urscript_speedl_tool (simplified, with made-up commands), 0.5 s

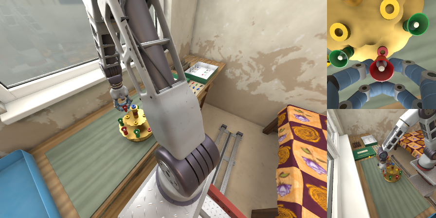R -248 477 498, 0 100 0, -84 0 -54, 17, tips 18 -16 145, 18 17 145, -18 5 141, -18 -4 140. Base. Head -53 45. Camera 623, 0 71 71, 100 0 0

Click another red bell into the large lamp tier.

speedl(in_tool([0.004, 0.003, 0.046, 0.00, 0.00, 0.00]), a=5)
rq_move(253)
set_thumb([0.000, 0.000, 0.000])
set_index([0.000, 0.000, 0.000])
set_middle([0.000, 0.000, 0.000])
set_ring([0.000, 0.000, 0.000])
set_base([0.000, 0.000, 0.000])
set_head([0.00, 0.00])
